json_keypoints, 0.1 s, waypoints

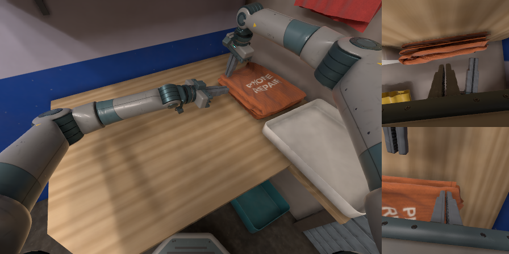R 839 -180 897, 21 8 -98, 85 47 22, 4. L 708 -144 902, 47 -84 -26, 87 49 1, 5. Base. Head 0 50. Camera 134 0 1346, 64 0 -77, 0 -100 0
{"right": {"points": [814.5, -189.3, 1014.2, 828.7, -185.4, 894.5, 849.6, -173.9, 899.9]}, "left": {"points": [651.3, -42.6, 932.5, 718.8, -137.7, 901.7, 697.2, -149.8, 901.5]}, "base": [0.0, 0.0, 0.000], "head": [0.000, 0.873]}

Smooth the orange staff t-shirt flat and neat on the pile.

{"right": {"points": [799.6, -199.2, 1011.9, 808.7, -197.1, 891.5, 832.2, -184.2, 896.6]}, "left": {"points": [651.8, -42.8, 932.8, 720.4, -137.1, 901.3, 696.5, -150.5, 901.2]}, "base": [0.2, -0.1, 0.000], "head": [-0.007, 0.873]}
